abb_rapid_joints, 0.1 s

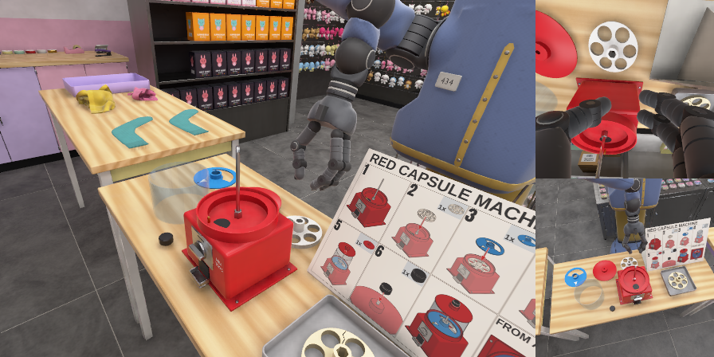R joints 121 27 -114 136 -67 -8 98, 610 -58 930, 35 5 -93, -12 99 1, 36, tips 0 -30 177, 15 29 178, -15 29 178. Torso joints 581. Camera 1028 379 1243, -50 -72 -48, -84 55 4
MoveAbsJ [121.3,27.1,-114.1,135.7,-67.0,-7.7,98.5], vmax, fine, tool0;
g_MoveTo 36.5;
Set_thumb [0.0,-30.2,176.9];
Set_index [15.2,28.7,177.8];
Set_middle [-15.2,28.8,178.2];
Set_torso [580.7];

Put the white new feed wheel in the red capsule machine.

MoveAbsJ [117.4,28.5,-116.8,138.0,-67.2,-14.2,99.1], vmax, fine, tool0;
g_MoveTo 36.2;
Set_thumb [0.0,-30.2,177.0];
Set_index [15.2,28.5,177.8];
Set_middle [-15.2,28.6,178.2];
